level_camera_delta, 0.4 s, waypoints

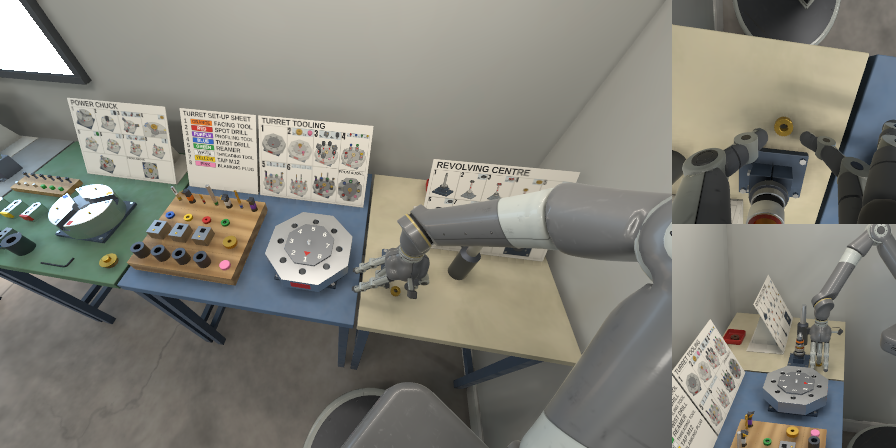R 185 738 346, 0 100 0, -100 0 9, 42, tips 0 -34 176, 30 124 158, 0 32 178, -30 124 158. Base. Head 46 52. Camera 1636, 0 79 61, 100 0 0

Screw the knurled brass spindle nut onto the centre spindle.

R499510497500500500501t500499500i500501499m500501500r500500500 B500500500
